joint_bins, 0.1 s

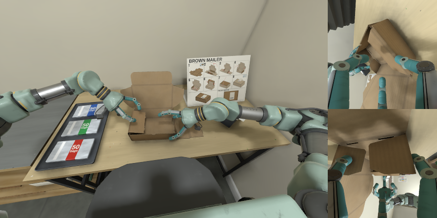R joints 69 58 -83 128 -113 38 107, 436 -81 78, 27 77 -57, -73 55 41, 133, tips 0 -82 145, 69 33 147, -56 33 150. L joints 88 43 -91 95 -78 77 94, 483 92 110, -18 -63 -75, 24 71 -66, 68, tips 0 41 145, 37 -22 146, -37 -22 146. Torso joints 287. Base. Camera 105 -11 523, 69 -9 -72, -13 -99 0

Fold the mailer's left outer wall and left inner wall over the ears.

128 128 128 128 128 128 128 255 128 128 128 129 129 128 127 129 128 128 129 128 129 128 127 130 127 128 128 128 128 128 128 128 128 128 128 128 128 128
